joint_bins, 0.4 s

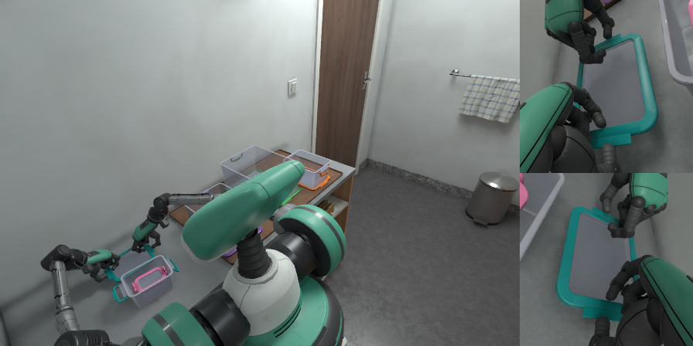R joints 92 9 -85 47 104 -57 -39, 649 49 30, -1 0 -100, 34 94 0, 12, tips 18 28 107, 18 66 108, 6 45 63, -10 43 56, -22 42 51. L joints 74 31 -44 56 85 -80 -58, 651 205 29, 0 0 -100, -34 94 0, 11, tips 17 -29 106, 17 -65 108, 6 -45 63, -10 -43 56, -22 -42 51. Torso joints 194. Base. Camera -251 270 866, 61 -58 -54, -71 -70 -6

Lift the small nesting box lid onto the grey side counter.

124 127 128 126 127 130 126 0 128 128 128 128 128 128 128 128 128 128 128 128 128 128 128 126 127 128 125 127 131 125 0 128 128 128 128 128 128 128 128 128 128 128 128 128 128 128 128 128 128 128
